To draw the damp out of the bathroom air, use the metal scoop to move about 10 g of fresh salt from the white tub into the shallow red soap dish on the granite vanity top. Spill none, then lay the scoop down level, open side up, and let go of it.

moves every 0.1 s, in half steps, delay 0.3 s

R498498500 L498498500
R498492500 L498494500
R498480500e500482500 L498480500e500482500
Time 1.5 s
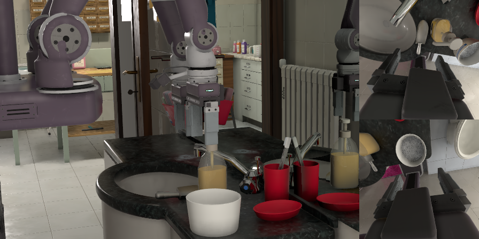C510 R515575581501600500529500404094e486454575 L505584654501600500529500404094e472466654

R498464500e502466500 L496464500e500466500
R498452500e498456500 L496452500e498456500
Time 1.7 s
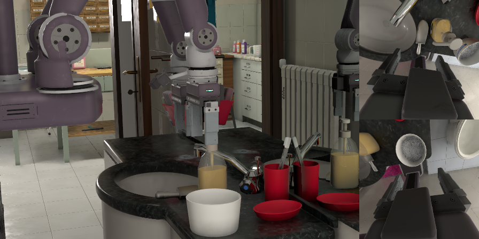C510 R515575581500600500529500404094e486454575 L505584654501600500529500404094e471466654

R496452500e496456500 L498452500e498456500
R496454500e498458500 L498454500e500458500
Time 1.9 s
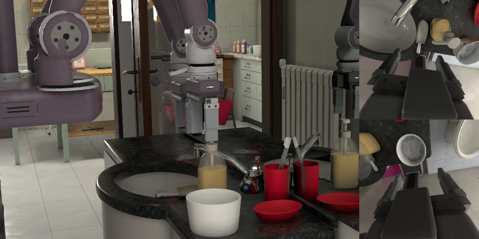C510 R515572581501600500529500404094e486452575 L505581654501600500529500404094e471464654

R498458500e502460500 L498458502e502460500
R498462500e504462502 L498462502e502462500
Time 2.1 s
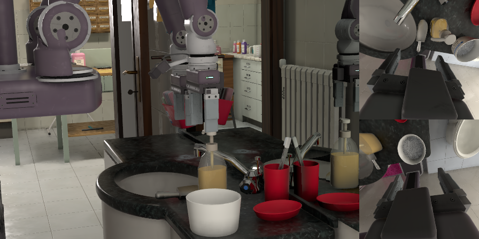C510 R515567581501600500529500404094e485447575 L505576654501600500529500404094e471459654

R498470502e510468502 L498468500e506468500
R498484502e510482502 Le506482500
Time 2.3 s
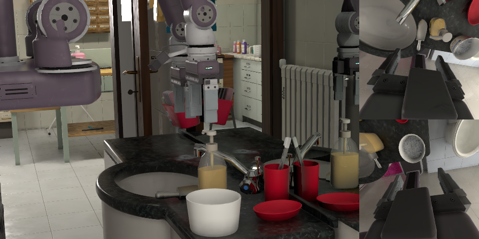C510 R514562581501600500529500404094e485443574 L505571654501600500529500404094e471454654

L498496500
hold
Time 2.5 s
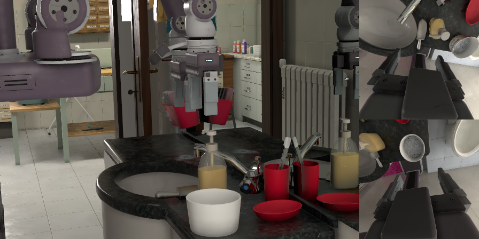C510 R515558581501600500529500404094e485438574 L505567654501600500529500404094e471450654

hold
hold
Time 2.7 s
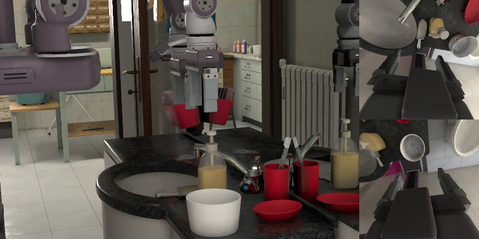C510 R515557581500600500529500404094e487436575 L504566654501600500529500404094e472447654

R500498486502500500500 L496504500500500496460
R505498470506500500500 L496512500500502490460
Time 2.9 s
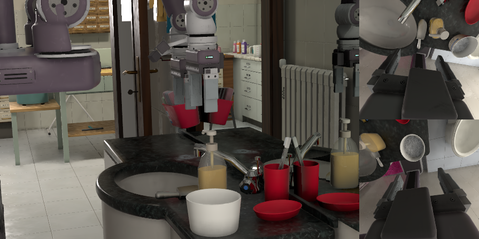C510 R515557581500600500529500404094e486436575 L505566654501600500529500404094e472447654

R511498458508500502500 L496518498500504486460
R514498450508500502500 L496524496501504482483
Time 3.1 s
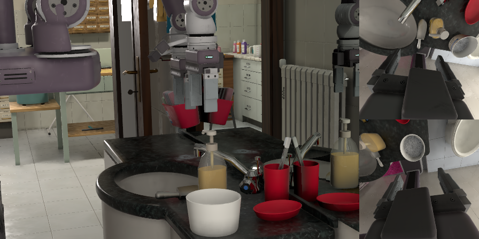C510 R515557581500600500529500404094e486436575 L505566654501600500529500404094e471447654

R514498446510500502500 L494528496501504480500
R514498444510500502500 L494530498501504478500
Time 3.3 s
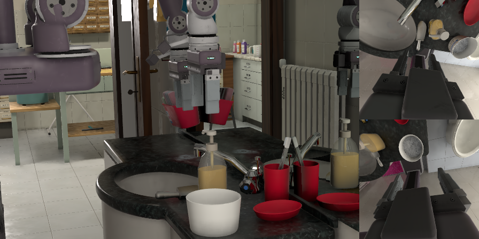C510 R516557577500600503529503404094e487436572 L504568654505600500528499404054e471448654

R514498444508500504500 L494532498501506476500
R514498446508500504500 L492534498501506476500
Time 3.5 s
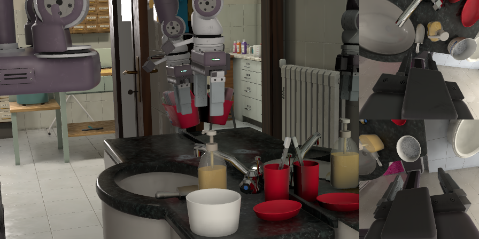C510 R518557571499600507529507405094e488436567 L504571654512599500526497404038e472449654

R514498446510500502500 L490540496505506474500
R514498446510500502500 L486546494511506474500
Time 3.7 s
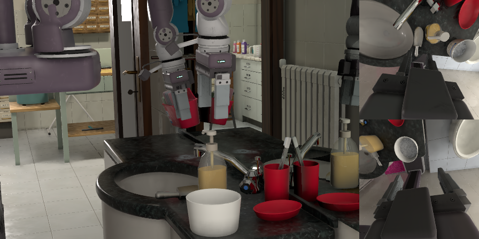C510 R519557564498599511529511405094e489437562 L504575654521598500524495403038e472452654

R514498446508500502500 L480554495519502477500
R514498446508500502500 L476560495525498479500
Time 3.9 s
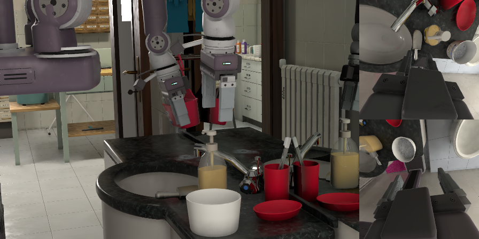C510 R521557558496599515529515405094e490439557 L503579653530595500521493403038e473455653

R514498448508500502500 L472564493529494479500
R514498452508500502500 L472564491531494479500
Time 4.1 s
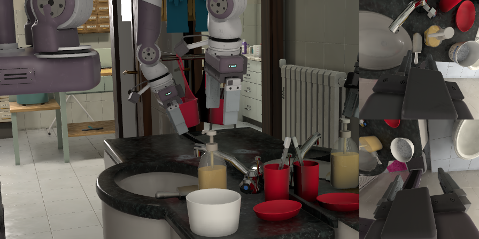C510 R523557552495598519529519406094e491440552 L502585652539592504519497402038e475461651

R509498462506500502500 L472562489529496477500
R505498474504500502500 L474560487523498477500
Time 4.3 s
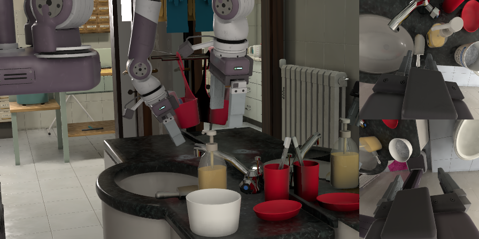C510 R525556546494597522528523407094e492442547 L500592652545588514520505402038e477470645

R500498490 L476554485517500479500
R498498500 L480546485511502482500
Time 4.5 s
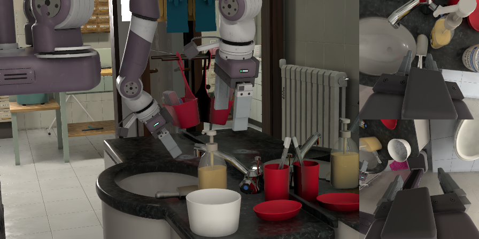C510 R527557541493596525528526408094e493444543 L497600650552582525523514404038e477481635

L484534489506502486500
L488522494504502490500
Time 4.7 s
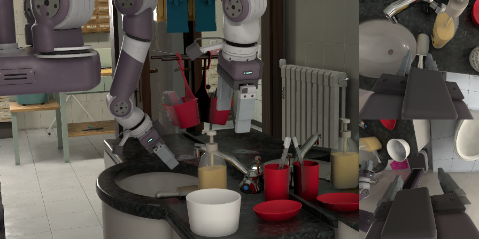C510 R527557538492596527528528408094e494445540 L495606649558575531525520405038e475493625

hold
hold
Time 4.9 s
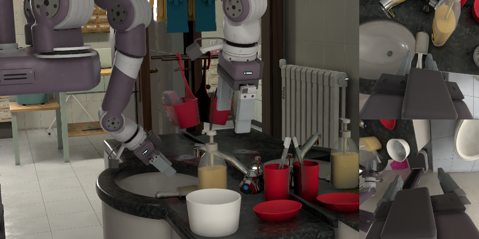C510 R527557538492596527528528408094e494446540 L493611647563570534526522406038e471502619

L498500500
hold
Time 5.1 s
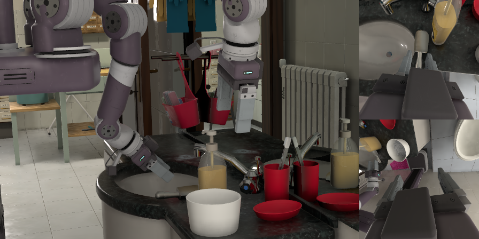C510 R527557538492596526528528408094e494446540 L492613646565567534526522406038e468507616

hold
hold
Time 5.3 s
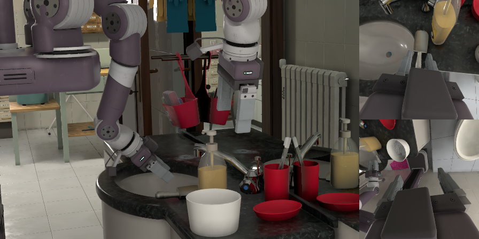C510 R527557538492596527528528408094e494446540 L492613646565567534526522406038e468508616

R496496504 L496496502
R494494504
L496498502
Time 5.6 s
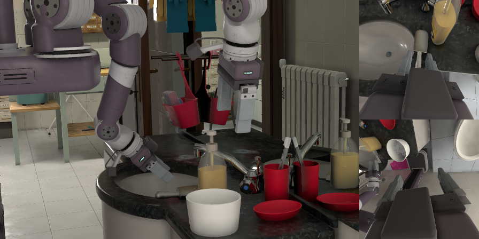C510 R527557538492596526528528408094e494446540 L492613646565568534526522406038e468508616

hold
hold
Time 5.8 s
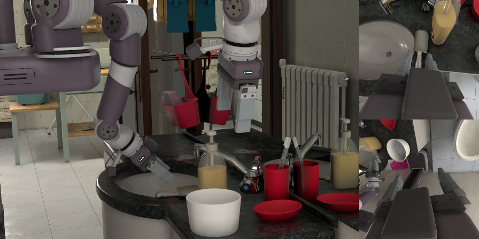C510 R527556538493596526528528408094e494445540 L492613646565568534526522406038e468508616

hold
Re500498500 Le510504490
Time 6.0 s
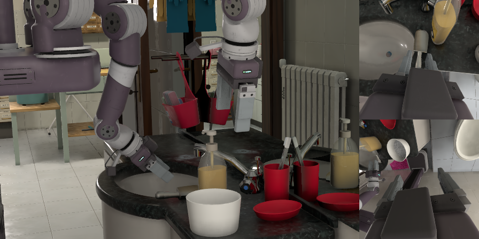C510 R527556538493596526528527408094e494445541 L492613646565568534526522406038e468508616

Le516506489
Re500502500 Le518506487
Re502500500 L498498500500500500496e516508487
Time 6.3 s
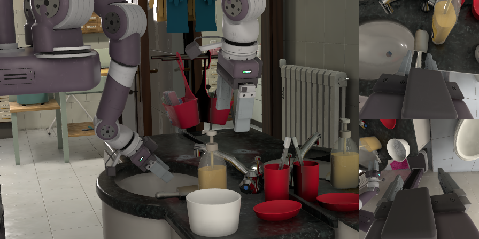C510 R527556538493596526528528408094e494445541 L492613646565568534526522406038e468508616

Re504500498 L494510500e506514488
L488528500500498502500
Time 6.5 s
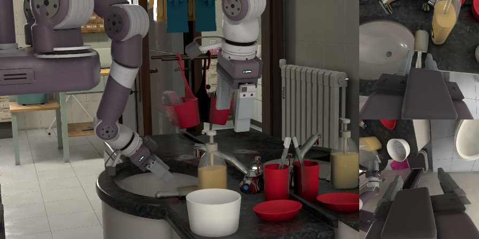C510 R527556538493596526528527408094e494445541 L492613646565568534526522406038e469508614

L484538499500498504500
L486540500
